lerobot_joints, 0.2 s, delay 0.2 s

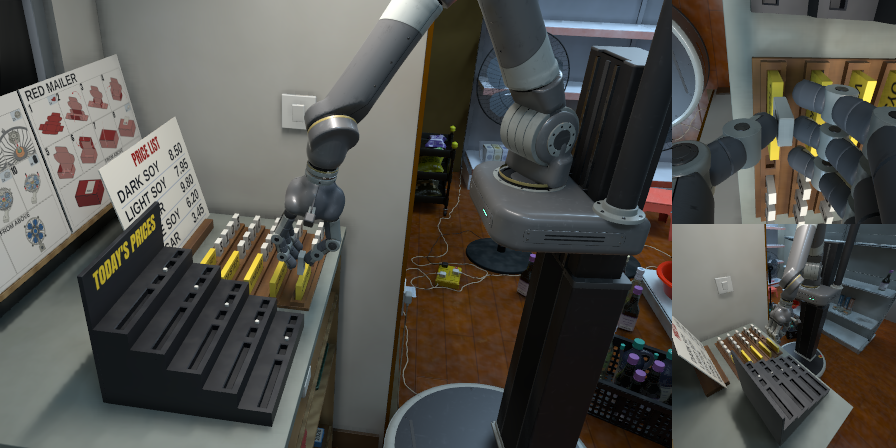R joints -25 24 -6 122 -21 31 30, 528 122 972, 18 -9 -98, 97 -13 19, 10, tips 0 -17 175, 30 15 177, 0 16 178, -30 15 177. Torso joints 822. Base. Camera 478 1088 1541, -1 -89 -46, -100 -1 4
{"j1.pos": -24.7, "j2.pos": 23.8, "j3.pos": -6.1, "j4.pos": 122.2, "j5.pos": -21.0, "j6.pos": 31.2, "j7.pos": 30.5, "grip.pos": 6, "thumb_x.pos": 0.0, "thumb_y.pos": -17.0, "thumb_z.pos": 175.4, "index_x.pos": 30.3, "index_y.pos": 15.1, "index_z.pos": 177.2, "middle_x.pos": 0.0, "middle_y.pos": 16.1, "middle_z.pos": 177.7, "ring_x.pos": -30.3, "ring_y.pos": 15.1, "ring_z.pos": 177.2, "t1.pos": 822.0, "forward.pos": 0.0, "left.pos": 0.0, "turn_left.pos": 0.0}

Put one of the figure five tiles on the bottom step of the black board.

{"j1.pos": -35.8, "j2.pos": 30.2, "j3.pos": -7.7, "j4.pos": 114.1, "j5.pos": -24.6, "j6.pos": 36.7, "j7.pos": 40.3, "grip.pos": 5, "thumb_x.pos": 0.0, "thumb_y.pos": -15.1, "thumb_z.pos": 174.5, "index_x.pos": 30.3, "index_y.pos": 14.8, "index_z.pos": 177.1, "middle_x.pos": 0.0, "middle_y.pos": 14.8, "middle_z.pos": 177.1, "ring_x.pos": -30.3, "ring_y.pos": 14.8, "ring_z.pos": 177.1, "t1.pos": 822.0, "forward.pos": -0.2, "left.pos": 0.0, "turn_left.pos": 0.0}
